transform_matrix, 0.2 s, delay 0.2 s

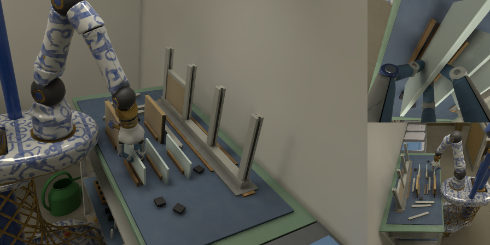R 300 -233 83, 17 0 -98, 98 0 17, 1, tips 0 -15 145, 6 2 145, -4 2 146. Base. Camera -43 -1129 818, 43 74 -51, 89 -46 9
matrix: -0.004 0.985 0.174 0.300 1.000 0.004 0.000 -0.233 -0.001 0.174 -0.985 0.083; gripper: 0.001; thumb: 0.000 -0.015 0.145; index: 0.006 0.002 0.145; middle: -0.004 0.002 0.146
base: 0.000 0.000 0.000

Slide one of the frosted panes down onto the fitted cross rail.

matrix: -0.004 0.985 0.173 0.343 1.000 0.004 0.001 -0.201 0.000 0.173 -0.985 0.149; gripper: 0.039; thumb: 0.000 0.013 0.126; index: -0.028 -0.017 0.110; middle: 0.031 -0.018 0.109
